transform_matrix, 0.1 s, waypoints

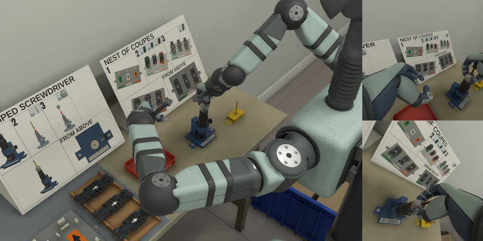R 477 5 158, 0 0 -100, 89 -46 0, 21, tips 13 23 105, 20 56 105, 6 56 106, -8 34 53. L 507 177 208, -12 -70 -70, -99 17 1, 7, tips 14 -25 91, 15 -54 92, 5 -36 62, -8 -34 56. Base. Camera -213 866 1114, 50 -54 -68, -73 -68 1
right matrix: 0.455 0.890 0.000 0.477 0.890 -0.455 -0.001 0.005 -0.001 0.001 -1.000 0.158; gripper: 0.021; thumb: 0.013 0.023 0.105; index: 0.020 0.056 0.105; middle: 0.006 0.056 0.106; ring: -0.008 0.034 0.053
left matrix: -0.114 -0.986 -0.123 0.507 -0.695 0.168 -0.700 0.177 0.710 0.006 -0.704 0.208; gripper: 0.007; thumb: 0.014 -0.025 0.091; index: 0.015 -0.054 0.092; middle: 0.005 -0.036 0.062; ring: -0.008 -0.034 0.056
base: 0.000 0.000 0.000

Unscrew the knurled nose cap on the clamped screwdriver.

right matrix: -0.038 0.999 0.000 0.478 0.999 0.038 -0.004 0.004 -0.004 -0.001 -1.000 0.159; gripper: 0.007; thumb: 0.014 0.038 0.100; index: 0.019 0.050 0.104; middle: 0.005 0.047 0.103; ring: -0.008 0.034 0.051
left matrix: -0.113 -0.986 -0.124 0.507 -0.695 0.167 -0.699 0.176 0.710 0.007 -0.704 0.208; gripper: 0.008; index: 0.015 -0.053 0.092; middle: 0.006 -0.036 0.062
